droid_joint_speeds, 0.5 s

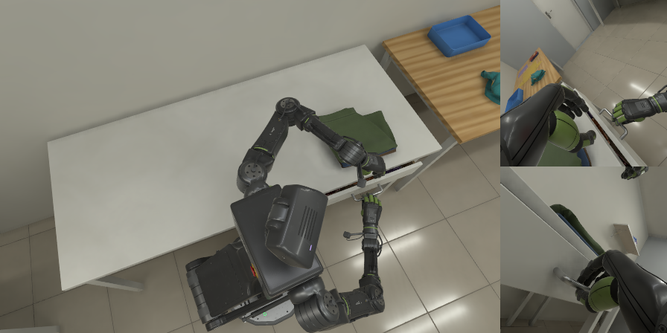R joints 43 15 -85 52 34 37 19, 543 71 713, 43 70 -57, 31 47 83, 8, tips 14 38 123, 20 59 124, 5 63 125, -12 60 121, -27 60 110. L joints 82 43 -72 120 56 -81 55, 479 97 986, 8 -1 -100, -94 34 -8, 34, tips 15 -22 124, 21 -71 125, 4 -71 125, -13 -72 122, -28 -74 110. Torso joints 374. Base. Camera -107 -155 2066, 16 40 -90, 91 -41 -2

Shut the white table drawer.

[0.00, -0.05, 0.00, -0.04, 0.00, -0.01, 0.00, 1.00, 0.000, 0.000, 0.000, 0.000, 0.000, 0.000, 0.000, 0.000, 0.000, 0.000, 0.000, 0.000, 0.000, 0.000, 0.000, 0.00, 0.00, 0.00, 0.00, 0.00, 0.00, 0.00, 0.64, 0.000, 0.000, 0.000, 0.000, 0.000, 0.000, 0.000, 0.000, 0.000, 0.000, 0.000, 0.000, 0.000, 0.000, 0.000, 0.000, 0.000, 0.000, 0.000]
